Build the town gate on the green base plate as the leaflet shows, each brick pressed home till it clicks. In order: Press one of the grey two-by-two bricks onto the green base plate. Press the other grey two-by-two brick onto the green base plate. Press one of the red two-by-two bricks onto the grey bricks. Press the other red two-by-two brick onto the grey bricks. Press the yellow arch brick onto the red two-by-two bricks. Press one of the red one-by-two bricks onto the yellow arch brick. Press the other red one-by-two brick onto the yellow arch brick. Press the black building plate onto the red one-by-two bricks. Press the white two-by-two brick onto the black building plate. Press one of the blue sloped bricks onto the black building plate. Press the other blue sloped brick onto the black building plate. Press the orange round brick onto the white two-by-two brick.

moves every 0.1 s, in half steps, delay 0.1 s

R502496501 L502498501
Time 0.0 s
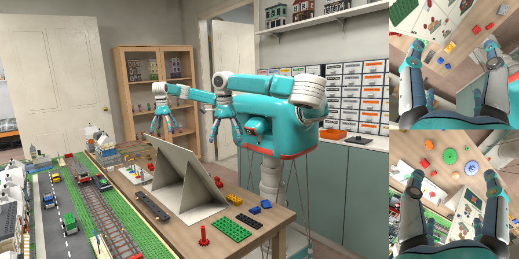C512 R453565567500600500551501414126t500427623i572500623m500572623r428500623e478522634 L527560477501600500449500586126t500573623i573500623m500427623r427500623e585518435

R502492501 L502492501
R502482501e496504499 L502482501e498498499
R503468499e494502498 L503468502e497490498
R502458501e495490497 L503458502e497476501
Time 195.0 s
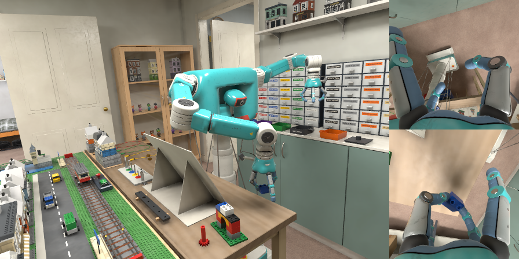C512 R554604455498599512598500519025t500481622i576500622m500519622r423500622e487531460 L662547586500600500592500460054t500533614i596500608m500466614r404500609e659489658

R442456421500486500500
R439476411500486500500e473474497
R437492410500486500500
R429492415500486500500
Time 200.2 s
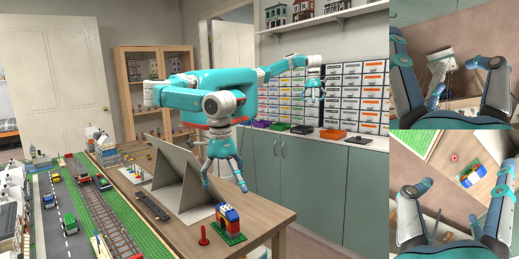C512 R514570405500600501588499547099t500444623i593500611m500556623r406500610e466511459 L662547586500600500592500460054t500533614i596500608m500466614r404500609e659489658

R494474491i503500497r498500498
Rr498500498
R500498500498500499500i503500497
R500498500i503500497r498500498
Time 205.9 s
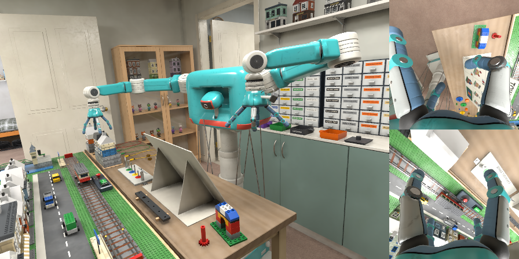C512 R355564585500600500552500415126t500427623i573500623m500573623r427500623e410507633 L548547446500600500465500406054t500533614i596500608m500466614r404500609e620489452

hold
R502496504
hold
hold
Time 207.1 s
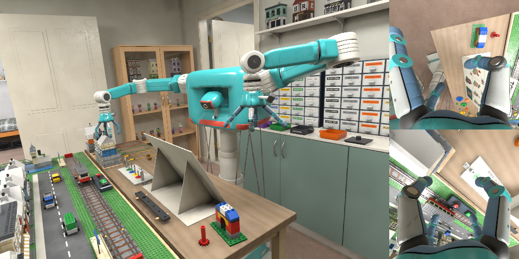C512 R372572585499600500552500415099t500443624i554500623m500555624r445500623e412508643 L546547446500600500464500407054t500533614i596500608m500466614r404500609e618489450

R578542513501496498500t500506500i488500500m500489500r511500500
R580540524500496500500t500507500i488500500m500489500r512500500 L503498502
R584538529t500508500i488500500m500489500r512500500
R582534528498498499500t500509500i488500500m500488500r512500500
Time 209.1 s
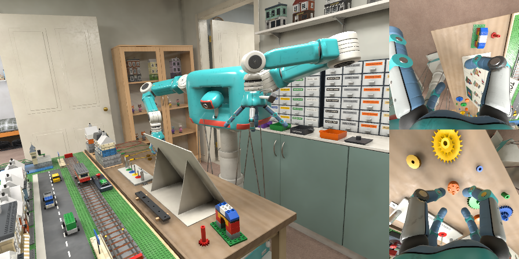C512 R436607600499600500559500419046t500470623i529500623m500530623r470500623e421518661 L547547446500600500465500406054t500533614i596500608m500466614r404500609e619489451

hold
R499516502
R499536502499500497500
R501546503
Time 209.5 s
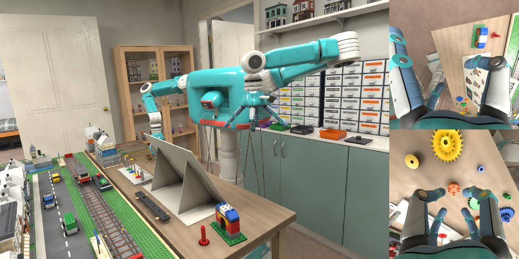C512 R436609600499600500559500419046t500470623i529500623m500530623r470500623e421519661 L547547446500600500465500406054t500533614i596500608m500466614r404500609e619489451

R499546502
R499540502
R499532502t500503500i497500500m500497500r503500500
R502522501t500506498i492500498m500492498r508500498
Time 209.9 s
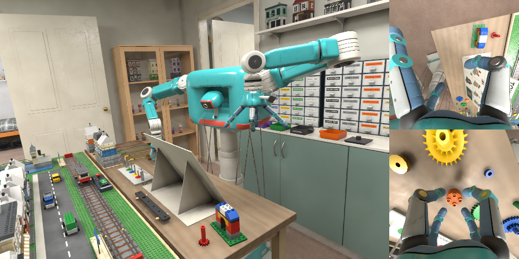C512 R435620601501600500559500419046t500470623i529500623m500530623r470500623e421526659 L547547446500600500465500406054t500533614i596500608m500466614r404500609e619489451

R502512501t500503500i498500500m500498500r502500500
Rt500506498i492500497m500492497r508500497
Rt500499501i502500501m500502501r498500501
R500498500t500503501i498500501m500498501r502500501
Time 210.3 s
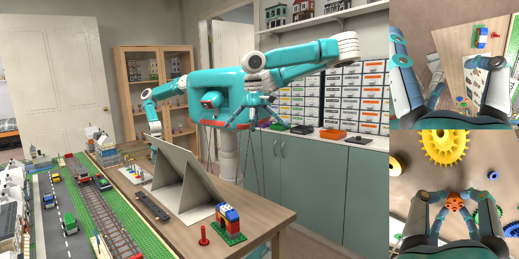C512 R435623601501600500559500419033t500476622i523500621m500523622r477500622e421528659 L547547446500600500465500406054t500533614i596500608m500466614r404500609e619489451

Rt500503501i499500502m500498502r502500502
Rt500504500i496500500m500496500
Rt500504498i495500498m500494498r505500498
R502494501t500509496i488500495m500487494r512500494
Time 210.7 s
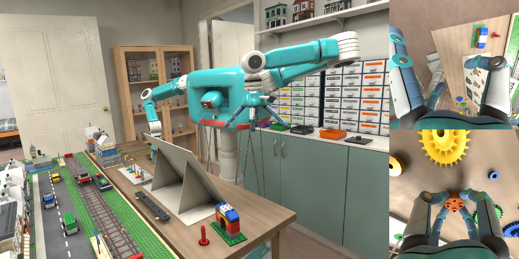C512 R435623601501600500559500419030t500479623i522500623m500522623r478500624e421528659 L547547446500600500465500406054t500533614i596500608m500466614r404500609e619489451

R502484501t500511495i485500494m500485493r515500493
R500472500t500513494i482500491m500481491r517500492
R500460500t500515493i478500489m500478489r521500490
R500452500t500516492i477500488m500477488r521500489
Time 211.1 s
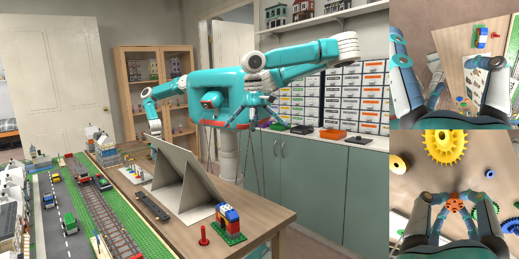C512 R435619601500600500559500419026t500481622i520500622m500520622r480500622e421526659 L547547446500600500465500406054t500533614i596500608m500466614r404500609e619489451

R500460500r521500489
R499472502
R501486503
hold
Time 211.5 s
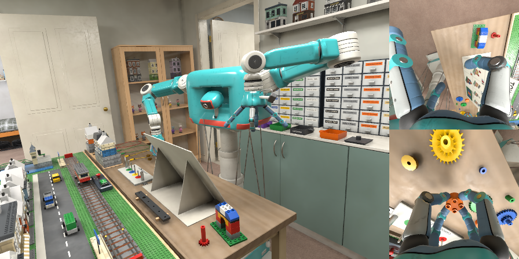C512 R435611601500600500559500419026t500481622i520500622m500520622r481500622e421521661 L547547446500600500465500406054t500533614i596500608m500466614r404500609e619489451

hold
hold
R493476493500502500500
R481454485500506500500
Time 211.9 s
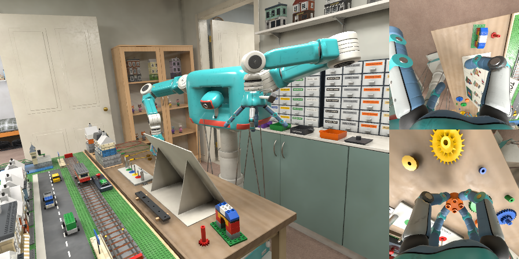C512 R435611601501600500559500419026t500481622i520500622m500520622r481500622e421520661 L547547446500600500465500406054t500533614i596500608m500466614r404500609e619489451

R466434475500514500500
R454422467500522500500
R444414461502524501500
R442410457502526501500
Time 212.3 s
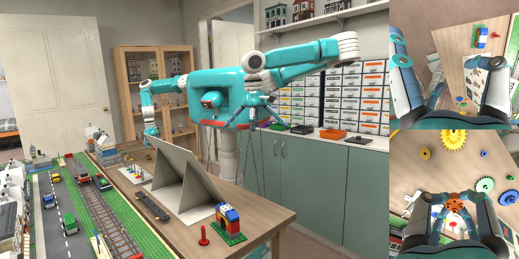C512 R427596594500600500549500413026t500481622i520500622m500520622r481500622e420513660 L547547446500600500465500406054t500533614i596500608m500466614r404500609e619489451

R440408456500528500500
R440408456500528500500
R440408456500526500500
R442408457500526500500
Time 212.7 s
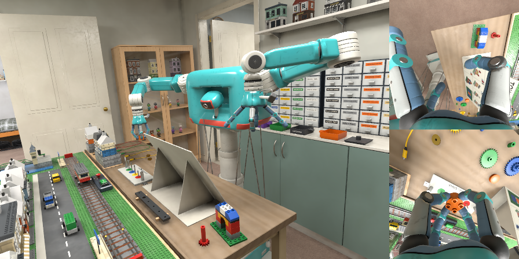C512 R414576584500600500530500404026t500481622i520500622m500520622r481500622e418506656 L547547446500600500465500406054t500533614i596500608m500466614r404500609e619489451

R442410457500526500500e485476461
R442410457500526500500
R445414459502526501500
R449422464502522501500
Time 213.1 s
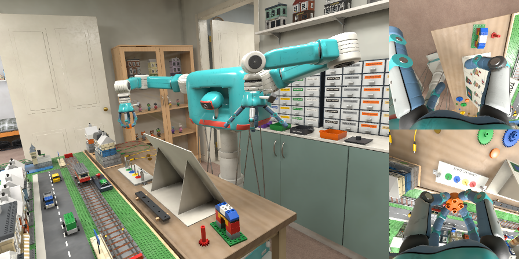C512 R401556575501600500510500400026t500481622i520500622m500520622r481500622e414502647 L547547446500600500465500406054t500533614i596500608m500466614r404500609e619489451

R461440472499512502500
R474458481499504502500
R488476492
hold
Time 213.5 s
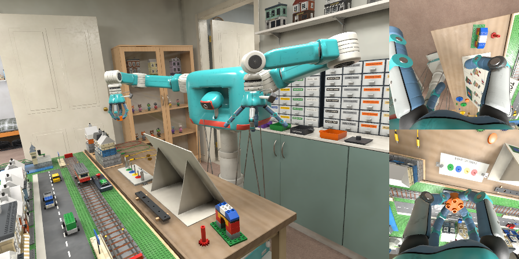C512 R394545569500600500502500400026t500481622i520500622m500520622r481500622e412499639 L547547446500600500465500406054t500533614i596500608m500466614r404500609e619489451

hold
hold
hold
R501498498 L503498499
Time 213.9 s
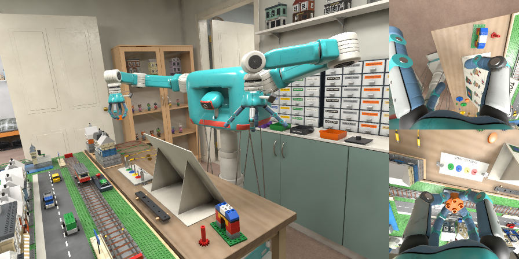C512 R394545569500600500502500400026t500481622i520500622m500520622r481500622e412499639 L547547446500600500465500406054t500533614i596500608m500466614r404500609e619489451

B500499504
R502498501 B499499511
B498499519
B497500525
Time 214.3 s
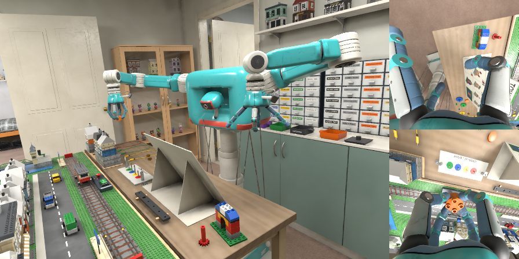C512 R394545566500600500504500400026t500481622i520500622m500520622r481500622e411499637 L549547446500600500467500406054t500533614i596500608m500466614r404500609e621489452

R503496499 B496501531
Ri477501487m501477487r521501489 B496502538
B495503546
B495504554
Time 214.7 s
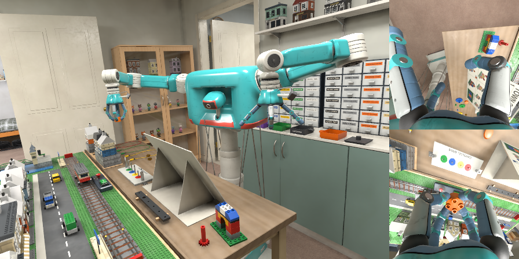C512 R396545553500600500514500401026t500481622i520500622m500520622r481500622e406499626 L563547450500600500476500403054t500533614i596500608m500466614r404500609e632489462

L503498502 B494505560
R501498498 B494507565
B493508572
B493510579
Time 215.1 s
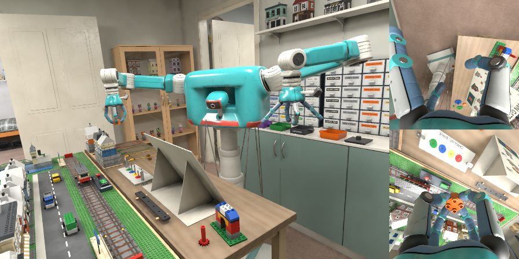C512 R402545532500600500531500405026t500481622i520500622m500520622r481500622e400499607 L585547458500600500493500400054t500533614i596500608m500466614r404500609e650489481

B492512585
L502496501 B492514590
R500498500 B493516596
L503498499500498500500 B494517601
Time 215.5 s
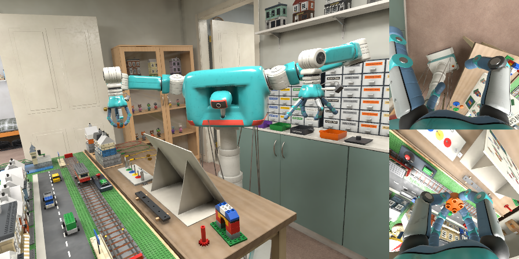C512 R415545508500600500550500413026t500481622i520500622m500520622r481500622e397499582 L609547474500600500514500401054t500533614i596500608m500466614r404500609e667489509

R502498497 B494519599
Rm501477488r520501490 B494521597
B494524595
B494526592
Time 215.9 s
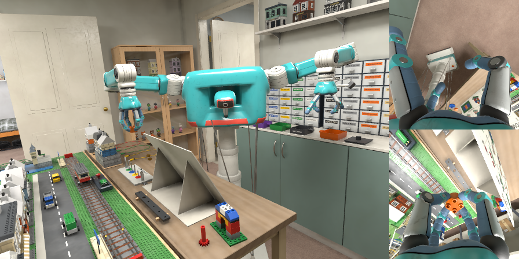C512 R437545480500600500570500429026t500481622i520500622m500520622r481500622e401499547 L633547498500600500540500408054t500533614i596500608m500466614r404500609e680489547

R500498500i477501487m501477487r520501489 B493529587
Ri477501487m501477487r520501489 B493531586
Ri477501488m501477488r520501490 B493533584
Ri477501488m501477488r520501490 B493535578
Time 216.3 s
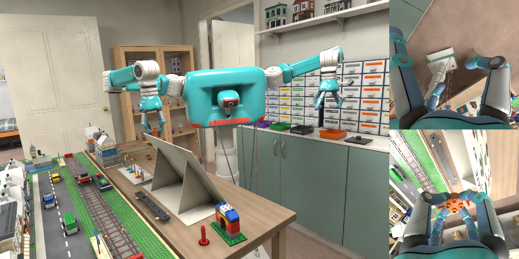C512 R462545461500600500585500447026t500481622i520500622m500520622r481500622e412499517 L649547523500600500560500420054t500533614i596500608m500466614r404500609e683489582

Ri477501487m501477488r520501490 B493537571
Ri477501487m501477488r520501490 B493539567
R499498502t500516491i477501487m501477487r520501489 B494541557
Ri477501488m501477488r520501490 B494543548
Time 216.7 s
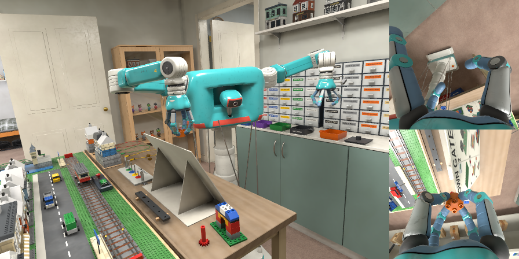C512 R486545449500600500593500464026t500481622i520500622m500520622r481500622e427499493 L657547546500600500574500433054t500533614i596500608m500466614r404500609e680489612

Ri477501487m501477488r520501490 L501498498 B494545539
Rt500516492i477501487m501477488r520501490 L499498497500502500500 B494546531
Ri477501487m501477487r520501490 B494548526
R499498502i477501487m501476487r520501490 L500498500 B495549516
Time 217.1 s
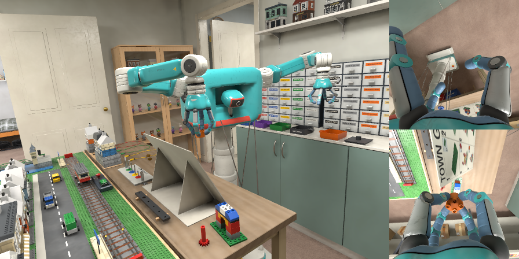C512 R501545444500600500597500476026t500481622i520500622m500520622r481500622e438499480 L661547559500600500581500441054t500533614i596500608m500466614r404500609e674489629

Ri477501487m501477488r520501490 B495550510
Ri477501487m501477488r520501490
Ri477501487m501477488r520501490
Ri477501487m501477488r520501490
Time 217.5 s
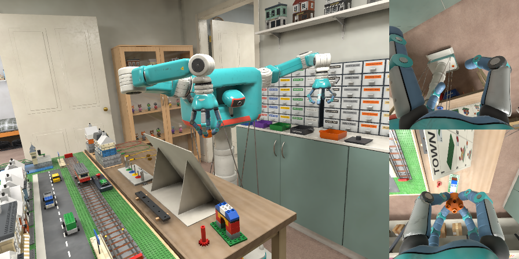C512 R506545442500600500598500479026t500481622i520500622m500520622r481500622e442499476 L661547563500600500583500444054t500533614i596500608m500466614r404500609e672489634

R499496502i477501487m501477487r520501490 L500498500
Ri477501487m501477487r520501490
R498496503i477501487m502477487r520501490
Ri477501487m502477488r520501490
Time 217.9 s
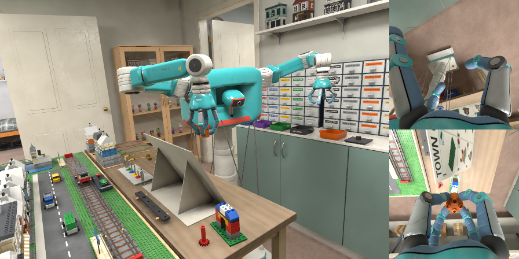C512 R504545443500600500597500477026t500481622i520500622m500520622r481500622e441499477 L661547561500600500582500443054t500533614i596500608m500466614r404500609e673489632

Ri477501487m502477488r520501490
Ri477501487m502477487r520501490
Ri477501487m502477487r520501490
R503506499500504500500i477501487m502477487r520501490 B500500500
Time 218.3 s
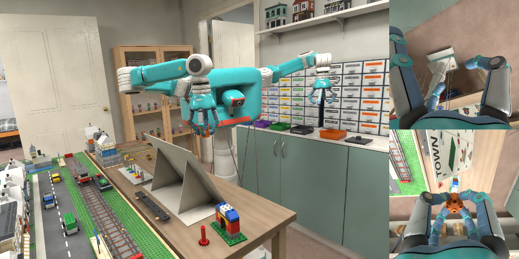C512 R504545443500600500597500477026t500481622i520500622m500520622r481500622e441499477 L661547561500600500582500443054t500533614i596500608m500466614r404500609e673489632

R509526494500510500500i477501487m502477487r520502490
R515552481500522500500t500517491i475501486m502475486r522502489
R528572475500536500500i476501486m502476487r521502489 L500498507
R530580472498548499500t500516492i477502487m502477488r520502490
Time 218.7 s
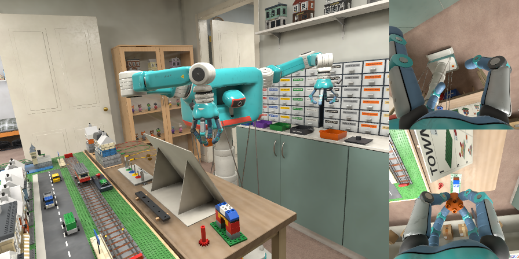C512 R507554439500600500594500465026t500481622i520500622m500520622r481500622e443502475 L662548559500600500582500443054t500533614i596500608m500466614r404500608e674489631

R529588457501556498500i477502487m502477488r520502490 L499496504
R528592447501558498500i477502487m502477487r520502490
R529590449498556499500t500517491i475502486m502475486r522502489 L501498496
R524586461498554499500t500520489i472502483m502472483r525502486
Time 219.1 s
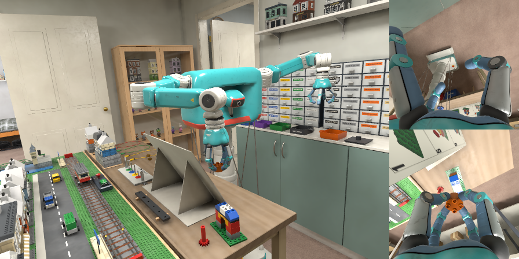C512 R514574430501600501572500430026t500481622i520500622m500520622r481500622e452513471 L661547561500600500582500443054t500533614i596500608m500466614r404500608e673489633

R515588474498552499500t500522487i470501480m502469480r528502483e539544495
R508578484498542499500t500523486i468501479m502468479r529502482 L500498500
R503558492498524499500t500521488i471502481m502470482r526502485 L501498498
R500536500498510499500t500516492i477502487m502477488r519502490
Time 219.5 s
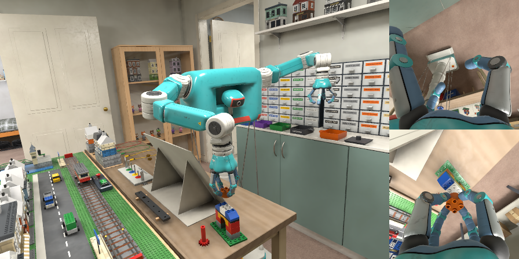C512 R517592424501600500544499410025t500481622i520500622m500520622r481500622e461523470 L661547561500600500582500443054t500533614i596500608m500466614r404500608e673489633

R499516502500504500500i477502487m502477487r520502490
R499502502i477502487m502477487r520502490
Ri477502487m502477487r520502490
Ri477502487m502477487r520502490
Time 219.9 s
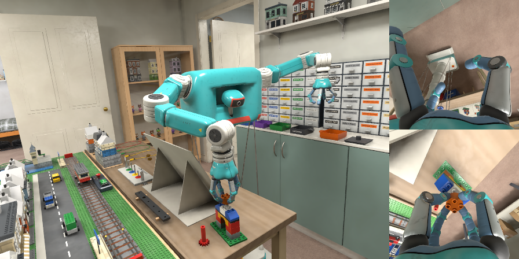C512 R517596424502600500541499409026t500481622i520500622m500520622r481500622e463526470 L661547561500600500582500443054t500533614i596500608m500466614r404500608e673489632

Ri477502487m502477487r520502490
Ri477502487m502477487r520502489
R499500502i477502487m502477487r520502489
R497506501499500502500i477502487m502477487r520502489
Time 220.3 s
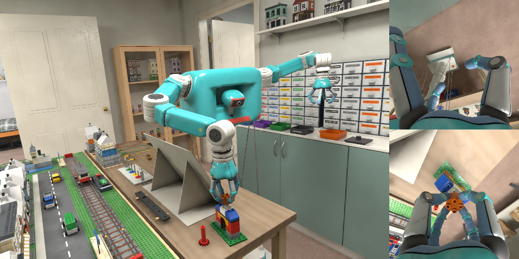C512 R517596424502600500542499409026t500481622i520500622m500520622r481500622e463526470 L661547561500600500582500443054t500533614i596500608m500466614r404500608e673489632

R497512501i477502487m502477487r520502490
R499512502501500503500i477502487m502477487r520502490
R499510502i477502487m502477487r520502490
R499506502i477502487m502477487r520502489
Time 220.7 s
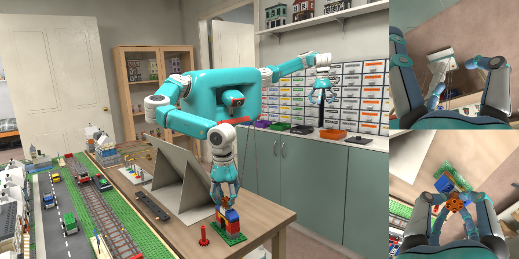C512 R517598424500600500542500409026t500481622i520500622m500520622r481500622e463527470 L661547561500600500582500443054t500533614i596500608m500466614r404500608e673489632

R499506502i477502487m502477487r520502489
R499510502i477502487m502477487r520502489
R499514502t500516491i477502487m502477487r520502490
R499520502t500519489i474502484m502474485r523502487
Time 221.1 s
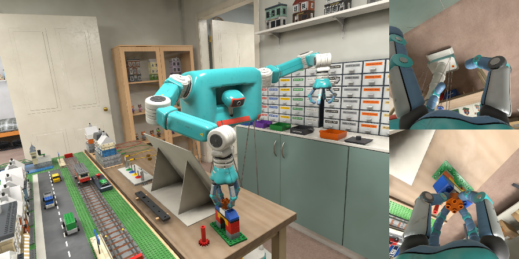C512 R517600424500600499542499409026t500481622i520500622m500520622r481500622e464528471 L661547561500600500582500443054t500533614i596500608m500466614r404500608e673489632

R499522502t500521488i471502482m502471483r526502485
R499518502500500500500t500523486i469502480m502469480r529502482
Rt500522487r531500480
hold
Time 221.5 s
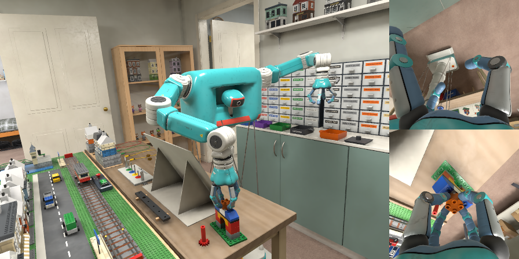C512 R517601424500600499542499409025t500481622i519500621m500520622r481500622e464529471 L661547561500600500582500443054t500533614i596500608m500466614r404500609e673489632

Rr530500480
R499512502t500513494i482500491m500481491r518500491
R499504502t500501500i498500500m500498500r502500500
R499500502t500499500i501500500m500501500r499500500
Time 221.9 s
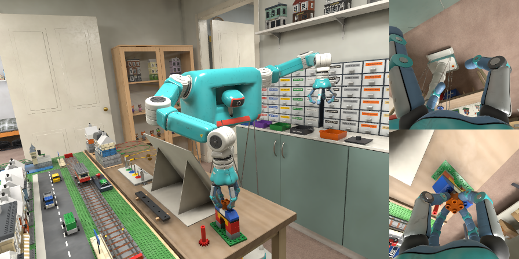C512 R517601424500600499542499409026t500481622i520500622m500520622r481500622e464529471 L661547561500600500582500443054t500533614i596500608m500466614r404500609e673489632

R499498502t500498500i502500500m500502500r498500500
R499494502t500497500i503500500m500503500r497500500
R499488502t500493500i506500500m500506500r493500500
R500474500t500493500i507500500m500507500r492500500
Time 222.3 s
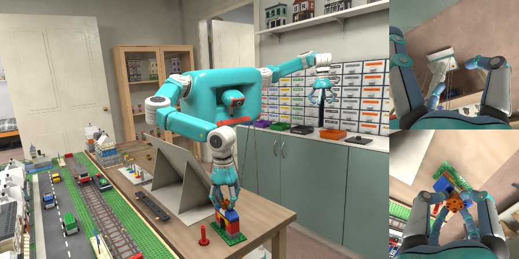C512 R516600424500600499542500409033t500477622i523500622m500524623r477500622e464528471 L661547561500600500582500443054t500533614i596500608m500466614r404500608e673489632

R499454502t500486501i515500501m500514501r485500501
R498430506t500486501i515500501m500514501r485500501
R496404514t500489500m500511500e472450498
R490394529e464440500
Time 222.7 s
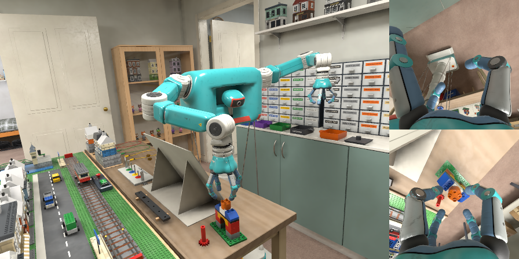C512 R516591425500600499542499409058t500464623i536500623m500535623r465500623e461524470 L661547561500600500582500443054t500533614i596500608m500466614r404500608e673489632

R482402548 L499498502
R479430558503500499500t500499500
R481470554m500501500
R488496540
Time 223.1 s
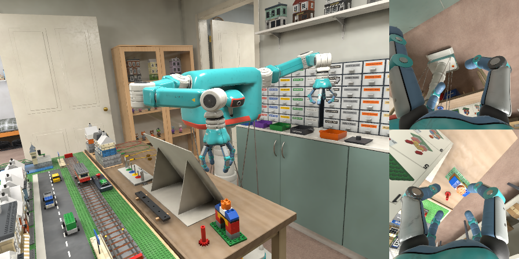C512 R513571435500600499542499409069t500459623i541500623m500541623r459500623e452513472 L661547561500600500582500443054t500533614i596500608m500466614r404500608e673489632

R495502518
hold
hold
hold
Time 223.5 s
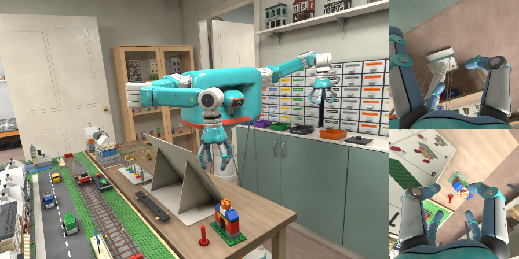C512 R512571439500600500541500409069t500459623i541500623m500541623r459500623e448512473 L661547561500600500582500443054t500533614i596500608m500466614r404500608e673489632

hold
hold
hold
hold
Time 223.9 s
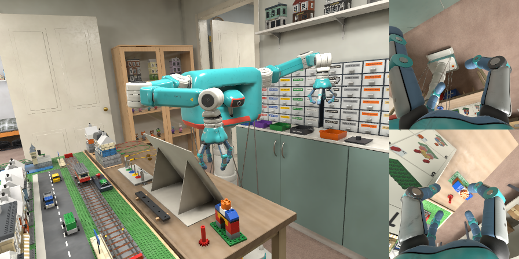C512 R512571438500600500542500409069t500459623i541500623m500541623r459500623e448512473 L661547561500600500582500443054t500533614i596500608m500466614r404500608e673489632

hold
hold
hold
hold
